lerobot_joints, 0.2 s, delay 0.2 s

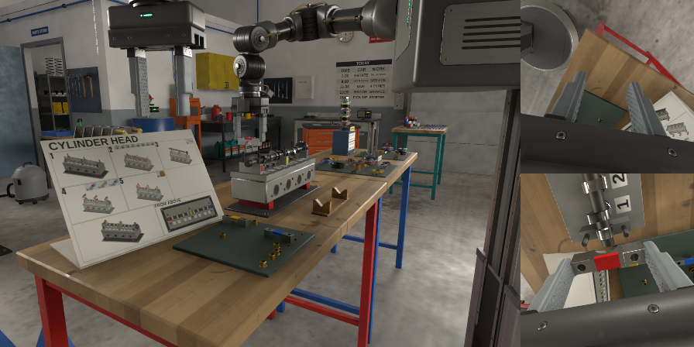R joints 101 41 -114 100 -72 5 73, 524 -324 233, 0 0 -100, -96 26 0, 80. L joints 119 41 -117 124 -72 14 -97, 447 280 336, 0 1 -100, 100 5 0, 48. Torso joints 928. Base. Camera 196 679 343, 27 -94 -21, -96 -28 0
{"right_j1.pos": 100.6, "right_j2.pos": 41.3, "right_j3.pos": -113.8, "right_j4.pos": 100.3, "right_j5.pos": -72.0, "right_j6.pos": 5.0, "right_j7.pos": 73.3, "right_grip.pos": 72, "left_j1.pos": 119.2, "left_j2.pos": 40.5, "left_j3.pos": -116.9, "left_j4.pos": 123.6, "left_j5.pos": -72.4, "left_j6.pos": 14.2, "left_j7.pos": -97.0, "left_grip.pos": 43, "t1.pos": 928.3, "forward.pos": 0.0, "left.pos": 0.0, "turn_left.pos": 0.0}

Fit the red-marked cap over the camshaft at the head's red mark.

{"right_j1.pos": 99.2, "right_j2.pos": 42.1, "right_j3.pos": -114.3, "right_j4.pos": 99.3, "right_j5.pos": -71.0, "right_j6.pos": 3.9, "right_j7.pos": 71.6, "right_grip.pos": 63, "left_j1.pos": 119.2, "left_j2.pos": 40.5, "left_j3.pos": -116.9, "left_j4.pos": 123.7, "left_j5.pos": -72.4, "left_j6.pos": 14.2, "left_j7.pos": -96.9, "left_grip.pos": 43, "t1.pos": 928.3, "forward.pos": 0.0, "left.pos": 0.0, "turn_left.pos": 0.0}
